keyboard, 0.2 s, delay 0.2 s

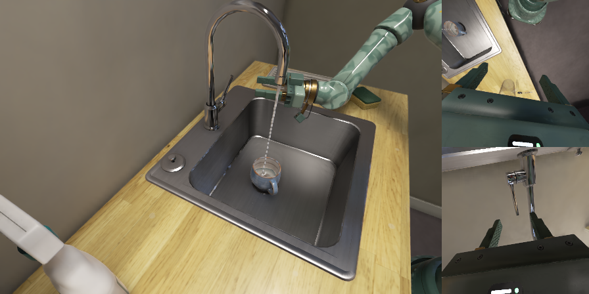R 114 354 619, -98 -2 18, -19 4 -98, 60. L 319 110 89, 0 100 0, 38 0 -92, 110. Camera 649, 0 70 72, 100 0 0

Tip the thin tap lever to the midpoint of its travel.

R> d2
